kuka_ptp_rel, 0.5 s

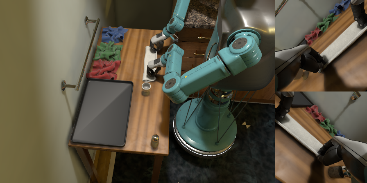R joints 67 44 -104 116 16 -67 91, 421 -157 31, -4 0 -100, 100 8 -4, 0, tips 15 44 122, 21 55 124, 4 54 123. L joints 58 20 -95 107 15 -88 97, 409 36 30, -4 0 -100, -100 -8 4, 0, tips 13 -51 120, 22 -51 124, 4 -54 124. Torso joints 305. Base. Camera 343 957 1107, 10 -58 -81, -98 -18 0

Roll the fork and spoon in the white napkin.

R: PTP_REL {A1 0.95, A2 -0.37, A3 -0.10, A4 -0.83, A5 6.09, A6 0.57, A7 -2.29}
R: GRIP(23.7)
R: SET_thumb({thumb_x -1.2, thumb_y -29.5, thumb_z 6.4})
R: SET_index({index_x 1.3, index_y 22.3, index_z 5.1})
R: SET_middle({middle_x -0.3, middle_y 14.7, middle_z 2.8})
L: PTP_REL {A1 -0.46, A2 -0.23, A3 1.69, A4 -1.00, A5 4.91, A6 0.52, A7 -1.70}
L: GRIP(21.2)
L: SET_thumb({thumb_x -1.6, thumb_y 30.1, thumb_z 7.2})
L: SET_index({index_x 0.7, index_y -24.3, index_z 4.9})
L: SET_middle({middle_x -0.6, middle_y -17.4, middle_z 2.8})
